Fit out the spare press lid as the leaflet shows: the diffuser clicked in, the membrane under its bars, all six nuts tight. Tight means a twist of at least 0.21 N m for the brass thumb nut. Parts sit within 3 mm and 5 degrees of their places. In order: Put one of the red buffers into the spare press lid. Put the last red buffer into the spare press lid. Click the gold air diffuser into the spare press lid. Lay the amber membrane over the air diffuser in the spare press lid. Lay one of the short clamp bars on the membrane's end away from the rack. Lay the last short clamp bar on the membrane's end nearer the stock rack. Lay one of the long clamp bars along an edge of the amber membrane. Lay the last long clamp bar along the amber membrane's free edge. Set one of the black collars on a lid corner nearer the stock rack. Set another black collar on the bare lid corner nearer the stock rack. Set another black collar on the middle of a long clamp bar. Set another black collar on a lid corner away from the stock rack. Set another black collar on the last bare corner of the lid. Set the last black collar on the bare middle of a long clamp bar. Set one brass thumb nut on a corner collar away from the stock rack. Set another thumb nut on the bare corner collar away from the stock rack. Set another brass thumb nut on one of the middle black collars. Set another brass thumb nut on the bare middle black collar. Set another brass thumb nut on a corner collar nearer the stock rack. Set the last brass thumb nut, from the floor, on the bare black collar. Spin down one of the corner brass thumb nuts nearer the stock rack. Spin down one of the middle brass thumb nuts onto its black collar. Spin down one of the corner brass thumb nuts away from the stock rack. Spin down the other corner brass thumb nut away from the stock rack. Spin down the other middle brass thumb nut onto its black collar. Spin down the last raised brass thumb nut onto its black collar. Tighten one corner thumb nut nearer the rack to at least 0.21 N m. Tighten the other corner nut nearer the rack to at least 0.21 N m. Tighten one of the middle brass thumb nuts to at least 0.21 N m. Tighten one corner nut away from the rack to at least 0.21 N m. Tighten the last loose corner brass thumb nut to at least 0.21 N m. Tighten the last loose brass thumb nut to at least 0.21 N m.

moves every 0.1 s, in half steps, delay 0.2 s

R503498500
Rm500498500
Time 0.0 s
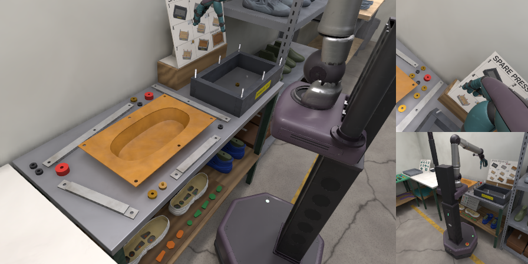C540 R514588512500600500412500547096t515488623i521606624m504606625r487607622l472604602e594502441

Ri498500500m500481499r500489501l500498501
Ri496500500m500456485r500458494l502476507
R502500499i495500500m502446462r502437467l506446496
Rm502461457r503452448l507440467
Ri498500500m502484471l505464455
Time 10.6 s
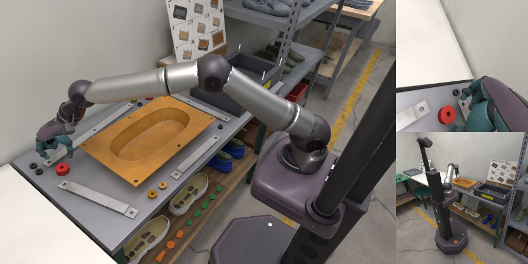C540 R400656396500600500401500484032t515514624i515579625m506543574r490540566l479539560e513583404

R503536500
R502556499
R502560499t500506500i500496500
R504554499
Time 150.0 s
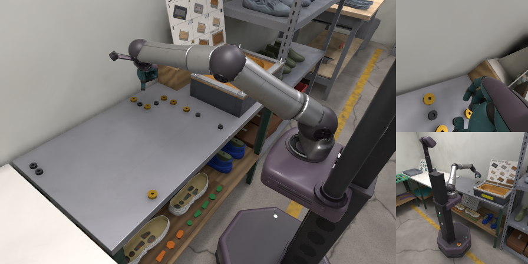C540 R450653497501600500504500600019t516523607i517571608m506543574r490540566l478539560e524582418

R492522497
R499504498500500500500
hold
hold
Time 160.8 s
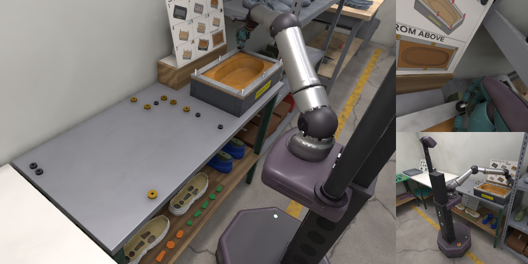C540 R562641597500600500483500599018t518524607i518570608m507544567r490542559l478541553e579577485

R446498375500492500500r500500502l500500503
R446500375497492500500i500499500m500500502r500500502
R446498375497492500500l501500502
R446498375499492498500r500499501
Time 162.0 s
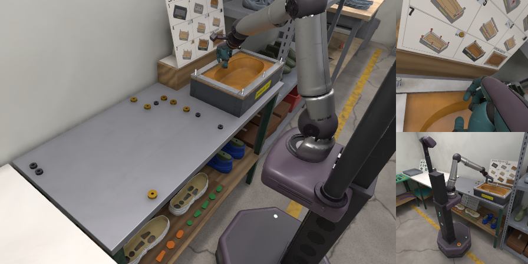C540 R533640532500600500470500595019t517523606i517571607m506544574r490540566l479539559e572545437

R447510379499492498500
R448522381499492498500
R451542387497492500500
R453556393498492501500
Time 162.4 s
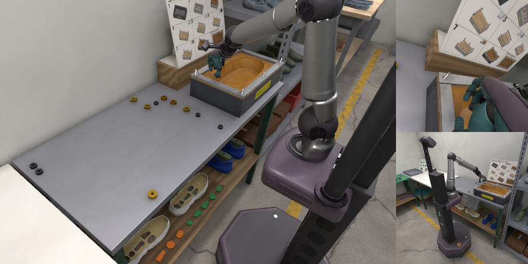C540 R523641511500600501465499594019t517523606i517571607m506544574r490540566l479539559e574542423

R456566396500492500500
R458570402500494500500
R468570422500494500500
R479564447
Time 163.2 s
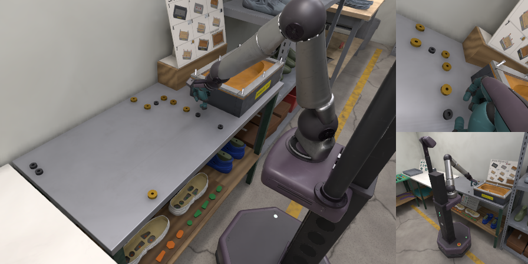C540 R510661483500600500459500591019t517523606i517571607m506544574r490540566l479539559e561547408

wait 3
R504498502
R505500503
hold
hold
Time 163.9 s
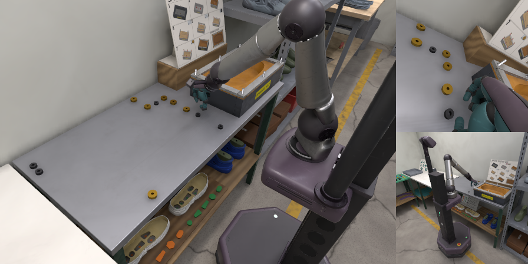C540 R510661483500600500459500591019t517523606i517571607m506544574r490540566l479539559e561547408

hold
R503518500
R502538499
R500554500
R500558500t501505500i501495500
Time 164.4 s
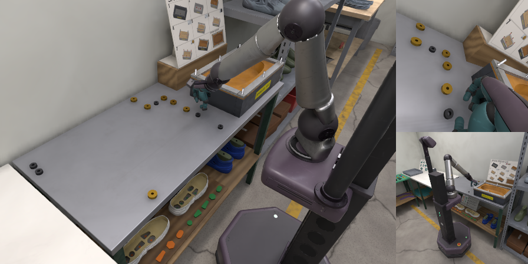C540 R510662483500600500459500591019t517523606i517571607m506544574r490540566l479539559e560548408

R503552500
R504542499i500495500
R503524500i500495500
R503510500t500501500i501495500
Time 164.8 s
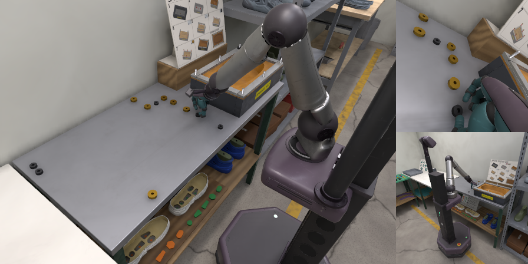C540 R510672483500600500459500591014t517526606i518567608m506544574r490540566l479539559e552553409

Rt500502500i501495500
Rt500499500i500499500
Rt500502499i500498499m500500498r500500499l500500499
Ri500498498m500500497r500500497l500500497
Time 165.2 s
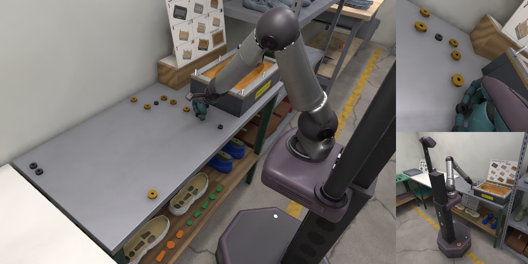C540 R510675483500600500459500591010t518528606i518562608m507544574r490540566l479539559e549555410

Rt500504499i500496499m500500497
R503494500m500500497r500500497l501500497
R505468503t500503499m500500497r500500497
R511438507i501496498m500500497l501501498
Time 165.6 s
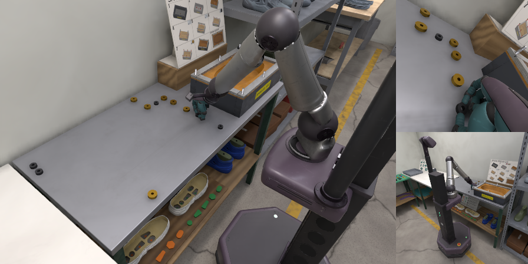C540 R510675483500600500459500591009t518529606i518562607m507544572r490540563l479539557e549555410

R524406516i501495498m500500497r500501497l500501498
R539390527
R551382535m500500497l500501498
R558382540
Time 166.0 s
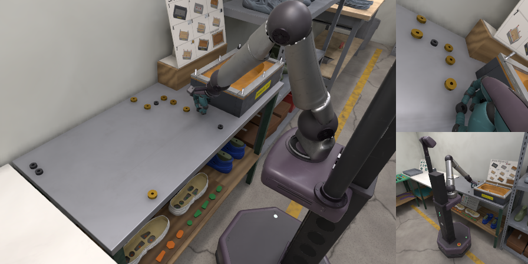C540 R512666484500600500459500591008t518530606i518562608m507544568r490540560l479540554e557549409

R559382542m500501498r500501499
R562386545
R575408554
R591436564
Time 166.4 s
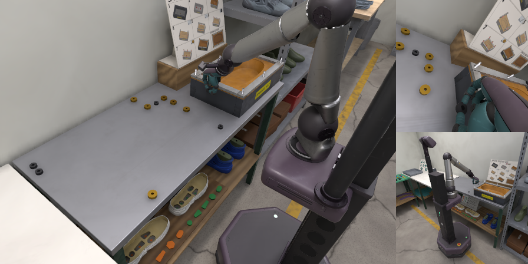C540 R521646490500600500459500591008t518530606i518562608m507544565r490541558l479541552e580540412

R603466575
R607486579
R607496585
R606500588
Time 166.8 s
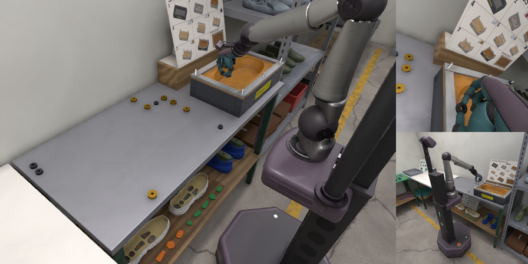C540 R535632501500600500459500591008t518530606i518562608m507545564r490541558l479541552e595538415

R606498591
R605500592
R603500591
R603500591
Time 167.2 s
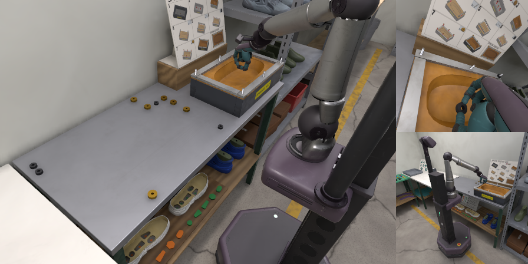C540 R554632516500600500459500591008t518530606i518562608m507545564r490541558l479541552e591538418

R606500591
R606500591
R605500589e480528593
R605498589
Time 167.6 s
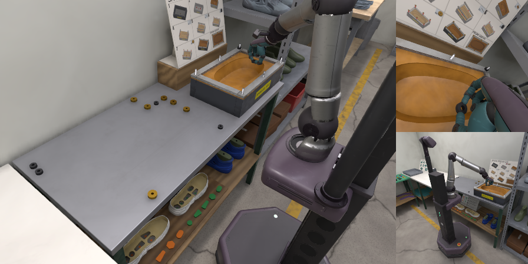C540 R572632532500600500459500591008t518530606i518562608m507545564r490541558l479541552e584541430

R605498589
R605498589
R604500588
R600500583
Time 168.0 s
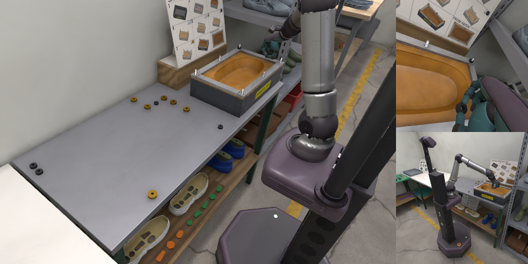C540 R591632549500600500459500591008t518530606i518562608m507545564r490541558l479541552e582546447

R585504572
R568508555
R541508533
hold
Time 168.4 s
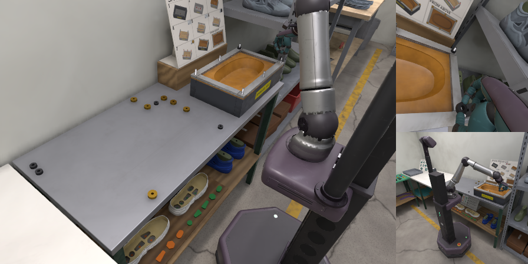C540 R608632564500600500459500591008t518530606i518562608m507545564r490541558l479541552e587554464

hold
hold
hold
hold
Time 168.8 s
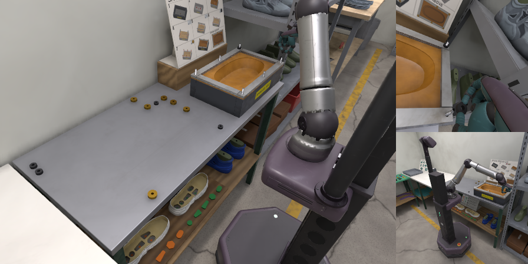C540 R613634568500600500459500591008t518530606i518562608m507545564r490541558l479541552e590557469

R499496496
R498496494
hold
hold
hold
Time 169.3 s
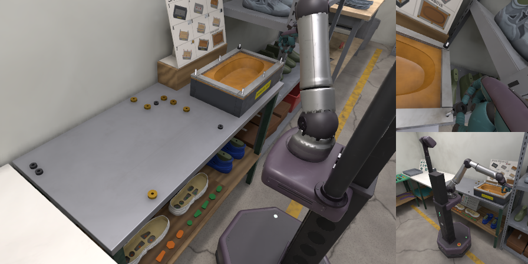C540 R613633568500600500459500591008t518530606i518562608m507545564r490541558l479541552e590557469

R500514497
R502528499e495510512
R502536499
R500532497
R500518497
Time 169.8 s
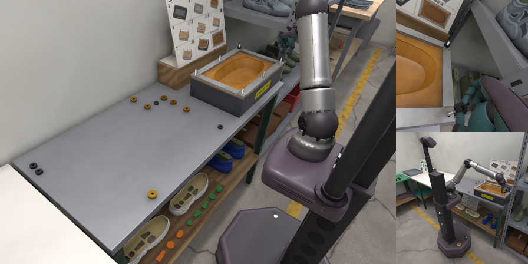C540 R613636568500600500459500591008t518530606i518562608m507545564r490541558l479541552e590557469

hold
hold
hold
R500500497
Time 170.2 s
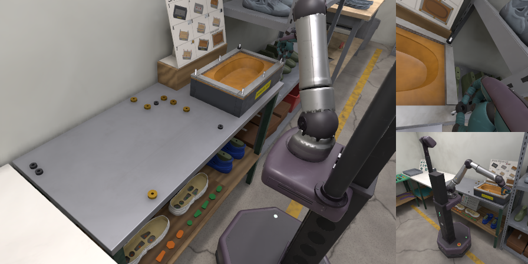C540 R613640568500600500459500591008t518530606i518562608m507545564r490541558l479541552e589559471

R502502496
R502504496
R502506496t501501499i501495497r500501499
R500510497
R502512499
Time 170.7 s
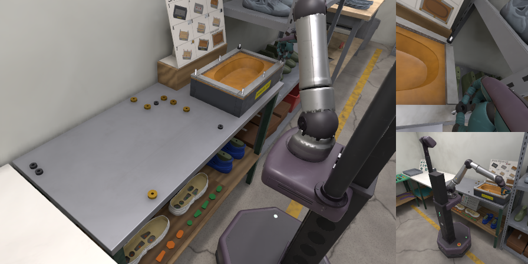C540 R613641568500600500459500591008t518530606i518562608m507545564r490541558l479541552e589559471

R502512499
R500510497
R500510497
R500510497
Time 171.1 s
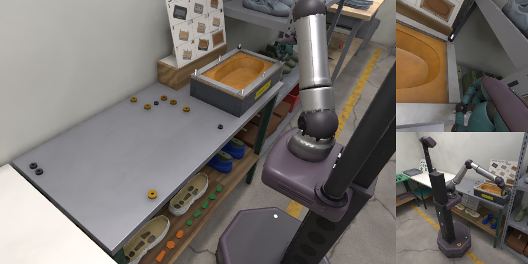C540 R613643568500600500459500591008t519530606i518562608m507545564r490542557l479541552e590559471

R500510497
R500510497
R500512497
R500512497
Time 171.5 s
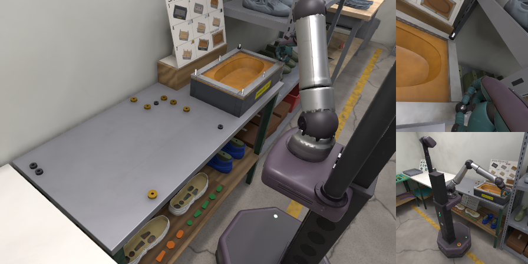C540 R613645568500600500459500591008t519530606i518562608m507545564r490542557l479541552e590560472

R500512497
hold
hold
hold
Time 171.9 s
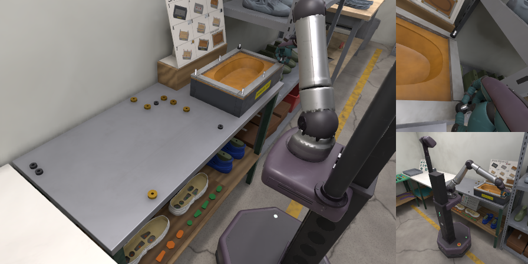C540 R613647568500600500459500591008t519530606i518562608m507545564r490542557l479541552e590560473

Ri500498499
R502498499t500500501i500499500
Rt500498500i500502500
R499492498i500501500
R492472494t500497500i500502500
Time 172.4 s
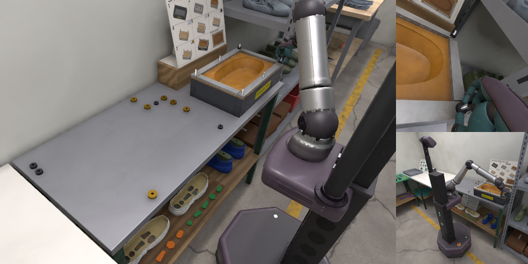C540 R613647568500600500459500591009t519530607i518563608m507545564r490542557l479541552e590560473

R478448487t499495501i499505500
R445448473t499495500i499506500m500499505r500499502l500499502
R412460459m500500506r500497504l501497503
R391474449m500500506r500499506l500499505e450464432
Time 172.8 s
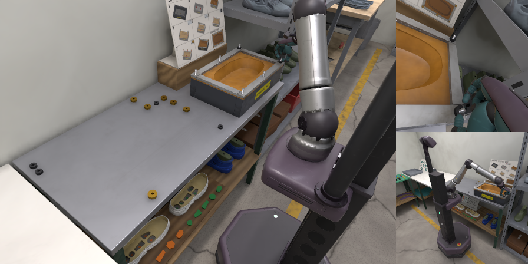C540 R611642567500600500459500591016t518525607i517567608m507545565r490542557l479541552e589559471

R383480442t499500500m500499505r500500505l500500504
R381484444
R383486442r500500502l500500502
R381486444m500500501r500500502
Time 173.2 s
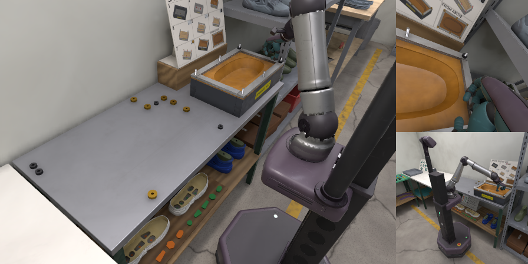C540 R592638559500600500459500591019t517523607i517570608m507544573r490541564l479539557e582552459

R383488442
R381490444
R381494444e465490443
R382496445e462496446
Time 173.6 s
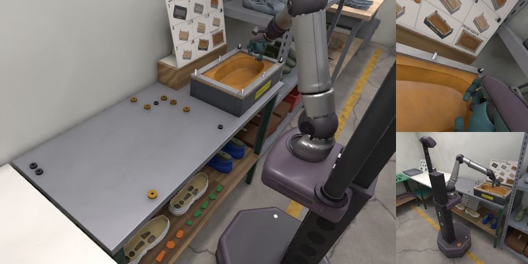C540 R571636549500600500459500591019t517523607i517570608m507543574r490541566l478539559e576547447

R382496445
R384498444
R384498444
R382498445
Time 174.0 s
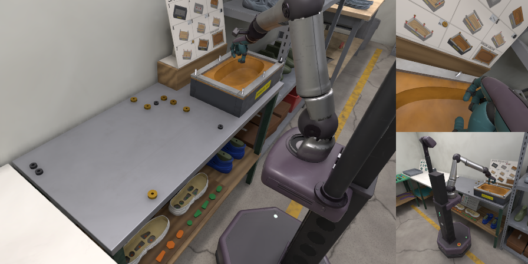C540 R549635539500600500459500591019t517523607i517570608m507543574r490541566l478539559e570546437

R381500444
R381500444
R382502445e440526454
R384510447
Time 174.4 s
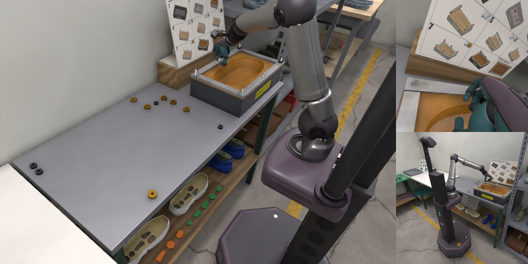C540 R528635530500600500459500591019t517523607i517570608m507543574r490541566l478539559e563547428

R384520447
R386530447
R389536447
R391544449
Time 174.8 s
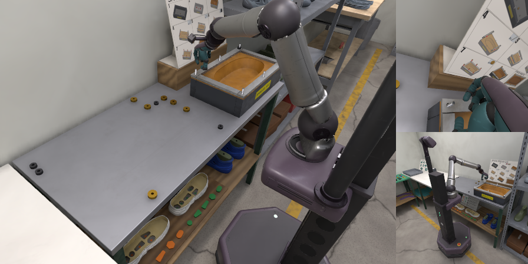C540 R507637520500600500459500591019t517523607i517570608m507543574r490541566l478539559e552552420

R392550450
R393554449e434564469
R393554449e437568469
R395552450e440572473
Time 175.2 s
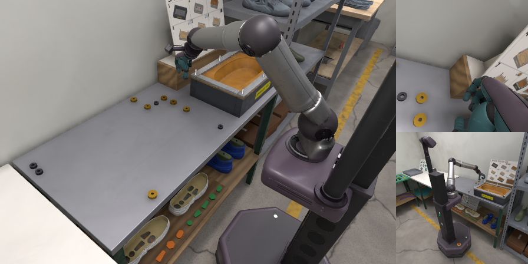C540 R487646511500600500459500591019t517523607i517570608m507543574r490541566l478539559e541561415

R400552454e445572476
R422554464
R448554476
R474538488
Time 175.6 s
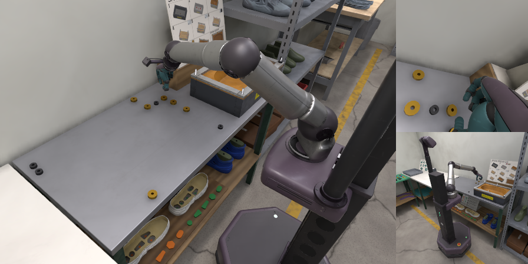C540 R468655503501600500459500591019t517523607i517570608m507543574r490541566l478539559e530573409

hold
hold
hold
hold
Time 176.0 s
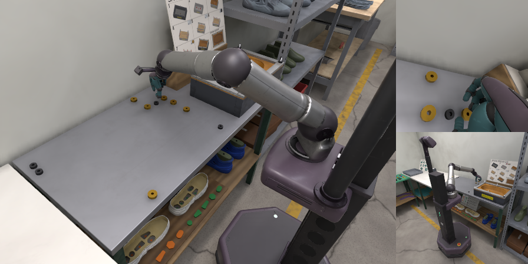C540 R463661500500600500459500591019t517523607i517570608m507543574r490541566l478539559e526580408

hold
hold
R504498502
R505498503
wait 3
R503518500
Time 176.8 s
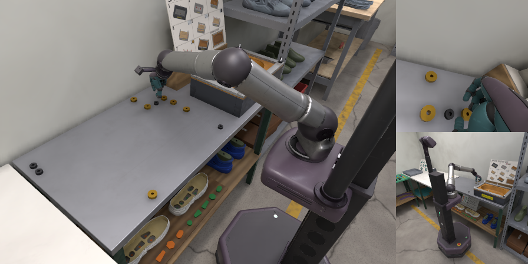C540 R463661501500600500459500591019t517523607i517570608m507543574r490541566l478539559e526580409

R504538499
R506556500
R504558502t501505500i501495500
R504552502
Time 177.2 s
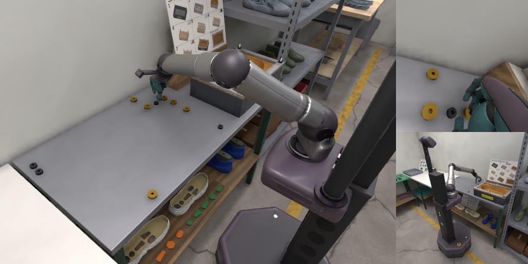C540 R463666500500600500459500591019t517523607i517570608m507543574r490541566l478539559e525581409

R503540500i500495500
R503522500t500502500i500495500
Rt500502500i501495500
R503500500t500502500i501495500
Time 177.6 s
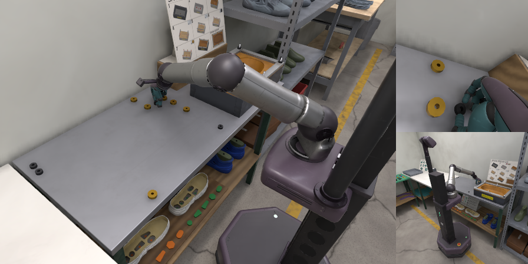C540 R464674501500600500459500591011t518528607i517565608m507543574r490541566l478539559e523585410

Rt500499499i500499499
Rt500502498i500498498m500500498r500500498l501500499
Rt500503498i500497498m500500497r500500497l501500497
Rt500504499m500500497
R503494500i501496499m500500497r500500497l500500498
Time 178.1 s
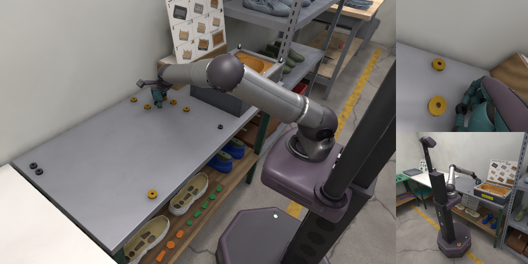C540 R464675501500600500459500591009t518528606i518561607m507543574r490541565l479539559e523585410

R505470503m500500497r500500497l500500498
R512440505m500500497l500500498
R536414514m500500497r500500497l500501498e530450498
R558402522e543434501
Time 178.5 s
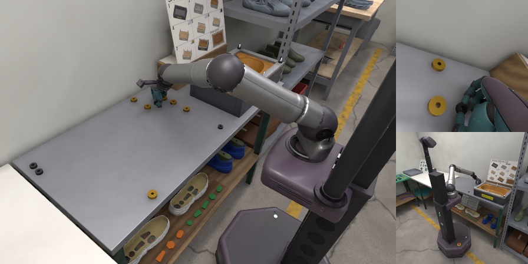C540 R464674501500600500459500591007t518530606i518562608m507543569r490540561l479539556e523584410

R577400529m500501498r499501498l500501498e551426507
R584400534e556424510
R587400534e559428510
R588402535m500500499r500501499e560434512
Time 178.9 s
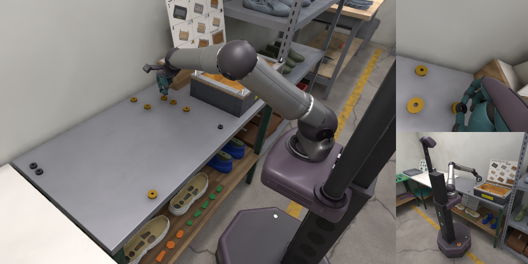C540 R472658504500600500459500591007t518531606i518562608m507544566r490541559l479541553e530573410

R589406537e561440513
R594416543e559446520
R599438555e554454533
R605460568e549462545
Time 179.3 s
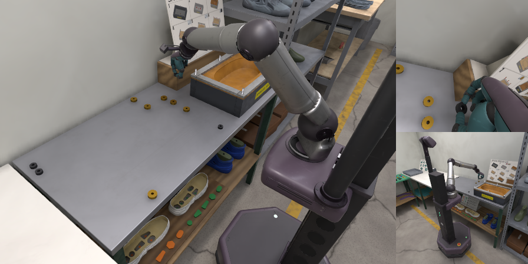C540 R487641510500600501459499591007t518531606i518562608m507544565r490542557l478541552e541561412

R606480578e542472559
R604492585e536480567
R601498590e530490572
R595498595e524498577
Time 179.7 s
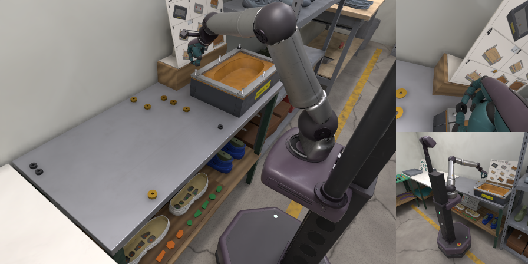C540 R505632521500600500459500591007t518531606i518562608m507544565r490542557l478541552e550553419

R587498602e519508584
R579498608e511516590
R570500613e508526596
R562500613e507532594
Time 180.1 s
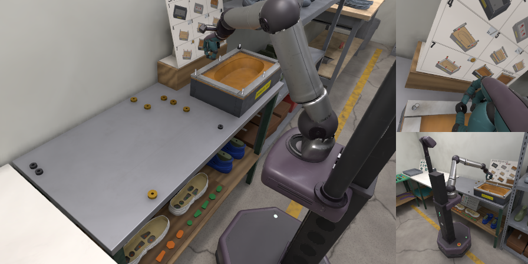C540 R521632538500600500459500591007t518531606i518562608m507544565r490542557l478541552e555552432

R551504596e506534584
R541506576
R525506545
hold
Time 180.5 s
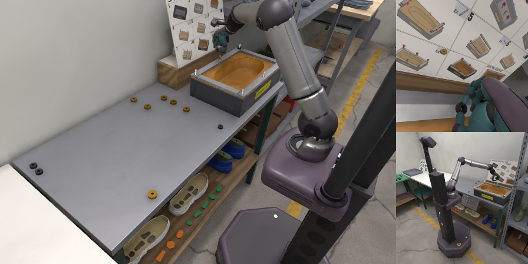C540 R532633557500600500459500591007t518531606i518562608m507544565r490542557l478541552e556558449

hold
hold
hold
hold
